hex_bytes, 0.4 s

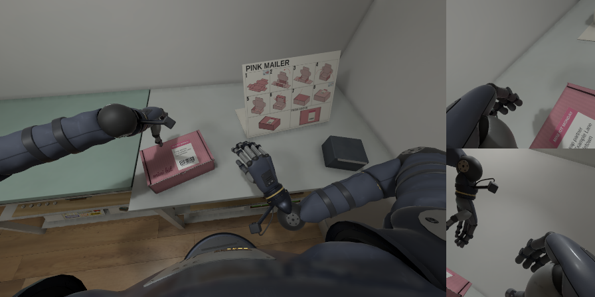R 46 454 272, -52 38 77, -22 -93 31, 39, tips 15 20 125, 21 74 125, 4 74 125, -12 74 122, -28 76 110. L -209 457 375, 0 100 9, -3 9 -100, 79, tips 15 1 124, 21 -94 125, 4 -94 126, -13 -95 122, -27 -94 107. Base. Head -9 56. Camera 1412, 0 83 55, 100 0 0

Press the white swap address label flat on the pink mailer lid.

80080080080080080096D8008008008008008008008008008008008008008008009D2638A298087F77822B3800800800800800800800800800800800800800800800800800800800800
